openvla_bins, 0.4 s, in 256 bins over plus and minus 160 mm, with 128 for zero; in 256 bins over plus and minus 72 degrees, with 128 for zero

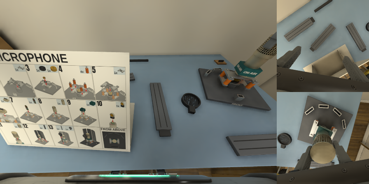R 472 -169 317, 0 64 77, 94 -26 21, 53. L -196 -264 225, 18 48 86, 70 55 -45, 110. Base. Head 0 50. Camera 363, 0 -64 -77

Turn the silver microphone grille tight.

128 128 128 128 185 196 113 128 128 128 128 128 128 255 128 128 128 128 128
